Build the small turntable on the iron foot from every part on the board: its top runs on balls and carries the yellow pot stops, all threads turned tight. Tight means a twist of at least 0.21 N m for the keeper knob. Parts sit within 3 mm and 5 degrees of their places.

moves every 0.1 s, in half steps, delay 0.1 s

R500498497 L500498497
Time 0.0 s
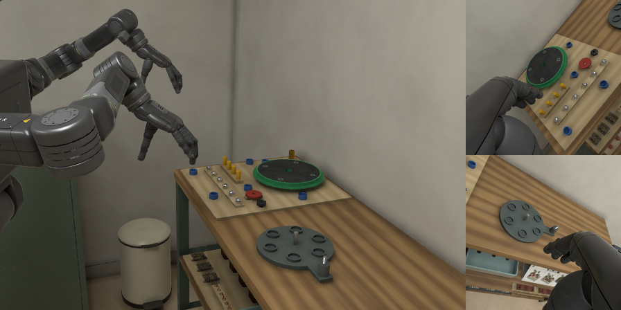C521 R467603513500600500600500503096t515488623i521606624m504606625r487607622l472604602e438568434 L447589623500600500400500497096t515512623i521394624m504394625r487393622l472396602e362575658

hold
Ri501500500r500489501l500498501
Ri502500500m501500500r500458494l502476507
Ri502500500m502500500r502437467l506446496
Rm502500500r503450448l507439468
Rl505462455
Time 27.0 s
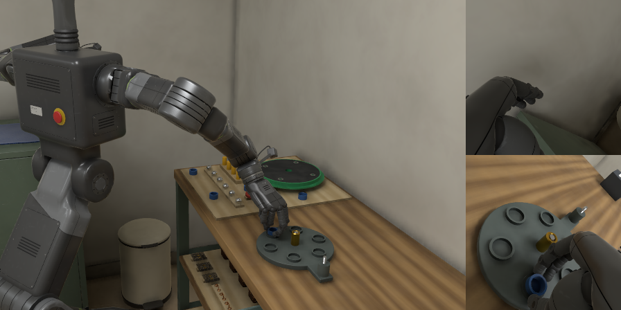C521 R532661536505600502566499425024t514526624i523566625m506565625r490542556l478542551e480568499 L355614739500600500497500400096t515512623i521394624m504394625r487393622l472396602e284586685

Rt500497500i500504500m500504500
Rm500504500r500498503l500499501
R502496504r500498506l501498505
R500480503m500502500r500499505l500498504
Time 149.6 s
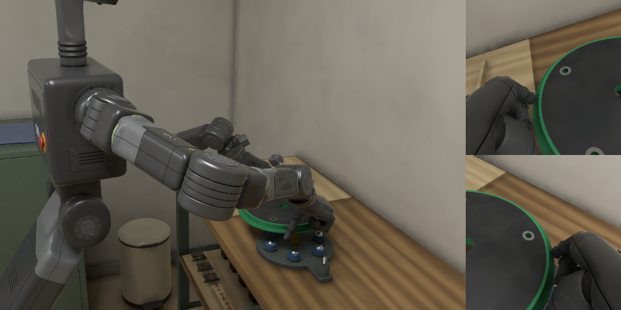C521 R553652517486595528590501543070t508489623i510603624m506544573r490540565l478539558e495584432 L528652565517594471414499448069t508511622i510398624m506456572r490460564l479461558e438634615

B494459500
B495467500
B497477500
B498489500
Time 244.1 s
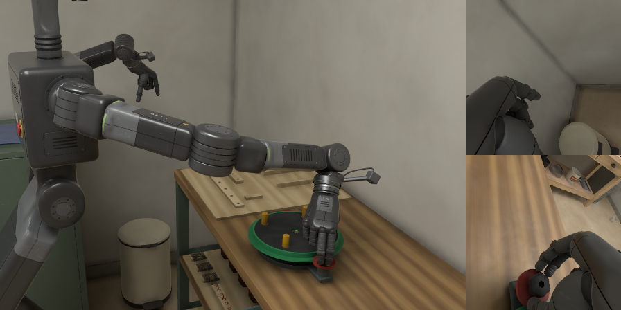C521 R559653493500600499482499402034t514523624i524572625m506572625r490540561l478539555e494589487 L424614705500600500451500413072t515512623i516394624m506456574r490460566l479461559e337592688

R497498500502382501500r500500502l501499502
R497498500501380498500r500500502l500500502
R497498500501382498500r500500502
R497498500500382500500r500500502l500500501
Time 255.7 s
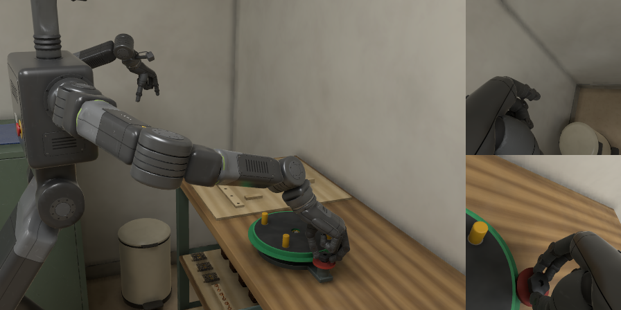C521 R559653493500600501597501474020t513530623i524565625m506565624r491540559l479541554e473581455 L424614705500600500451500413072t515512623i516394624m506456574r490460566l479461559e337592688

R503498500497620500500l500501498
R503498500500622500500
R501498498500624500500t506531487r499501499l500501499
R501498498499620502500
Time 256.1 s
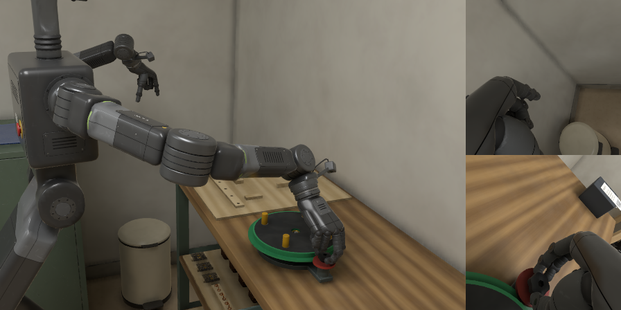C521 R559653493500600501549501413020t513530623i524565625m506565624r491541557l478542552e484586468 L424614706500600500451500413072t515512623i516394624m506456574r490460566l479461559e337592688

R501498498499610502500
R498498499497600500500t507530488i498485495r500501500
R498498499497588500500t503515496i499493498m500494498
R500498497499576502500t500499500i499500500m500499500r500499500
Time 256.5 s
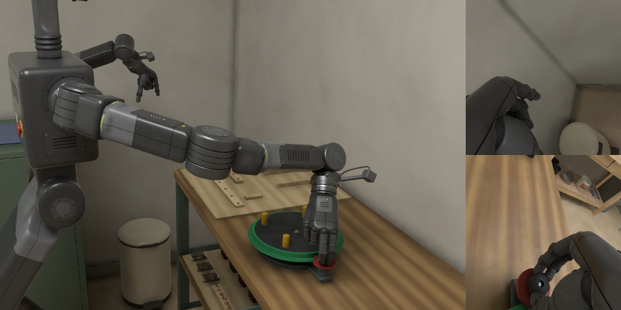C521 R559653493500600501476501403020t513530623i524565625m506565624r490542556l478542551e494590488 L424614706500600500451500413072t515512623i516394624m506456574r490460566l479461559e337592689

R498498499500550500500i500501500m500501500r500499500
R497498500500522500500t501499500i500502500m500501500
R498498499500492500500t501499500i500502500m500502500
R500498497500464500500t501497500i500503500m500503500
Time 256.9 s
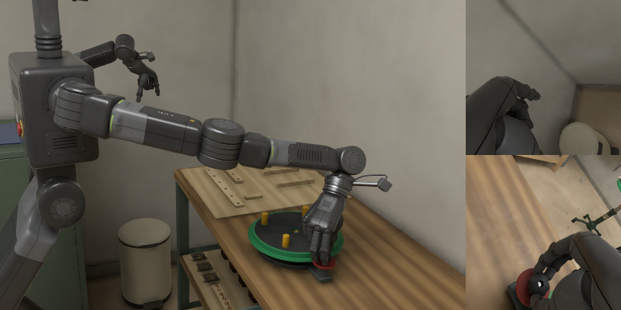C521 R559653493500600500442500419024t512528624i524567625m506567625r490541556l478542551e497591504 L424614706500600500451500413072t515512623i516394624m506456574r490460566l479461559e337592688

R498498496498448499500t501495500i500505500m500505500r500499502l500500502
R497498497500442500500t502496500i500503500r500499506l501498505
R497498500500430500500i500501500m500502500r500499505l500499503e477484421
R498498499500408500500l501498505
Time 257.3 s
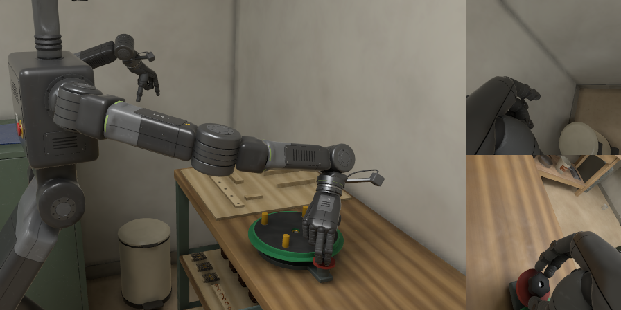C521 R559653493500600500469500405033t513523624i524572625m506572625r490540559l478541553e495590491 L424614705500600500451500413072t515512623i516394624m506456574r490460566l479461559e337592688

R498498499500388500500r500500502
R497498500502382501500r500500502
R497498500503380500500r500500502l500500502
R497498500501380498500r500500502
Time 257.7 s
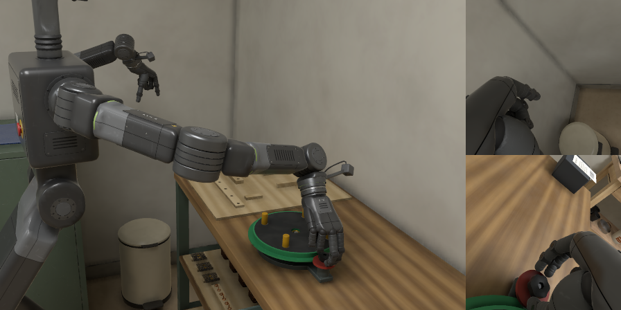C521 R559653492499600499540500408034t514523624i524571625m506572625r490540563l479539558e487586472 L424614706500600500451500413072t515512623i516394624m506456574r490460566l479461559e337592688

R497498500501382498500r500500502
R499498502500384500500r500500502
R502496501501396498500t501503500i500496500m500496500
R502496501501416498500t501509500i500490500m500490500
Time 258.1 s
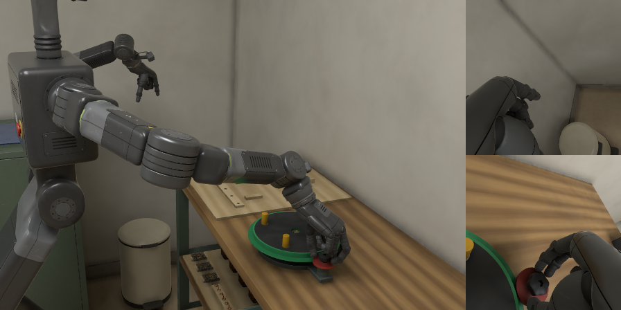C521 R559653492499600499594500467034t514523624i524571625m506572625r490540565l479539559e474582456 L424614705500600500451500413072t515512623i516394624m506456574r490460566l479461559e337592688

R503496500503442500500t501505500i500498500m500498500
R503498500501472498500t501516496i499493498m500493497r500500498l500500498
R502498501501506498500t502528490i498488496m500489495r500500497
R502498501500546500500t502532487i498486495m499487494r500500497l501500497
